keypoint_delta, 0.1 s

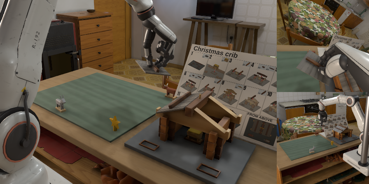R 68 302 1001, -18 98 0, 95 17 24, 8, tips 21 51 176, 34 80 178, 9 80 178, -15 60 80, -31 60 72. Base. Camera 502, 0 39 92, 100 -1 0

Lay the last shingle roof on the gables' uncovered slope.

R533489456500498506486497498t501509498i499495498m499496499r500500500l501500500 B500500500
